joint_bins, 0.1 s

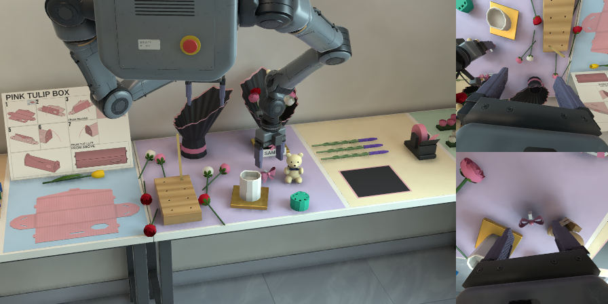R joints 50 39 -98 74 -47 -20 -97, 408 -277 84, 1 0 -100, 59 -80 0, 80. L joints 17 -5 -51 95 27 -112 26, 387 -64 312, 0 0 -100, 0 100 0, 94. Torso joints 659. Base. Camera -1530 -168 1227, 87 1 -50, 2 -100 1

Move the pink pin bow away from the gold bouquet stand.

127 127 128 125 129 129 127 216 128 128 128 128 128 128 128 255 128 128 128 128
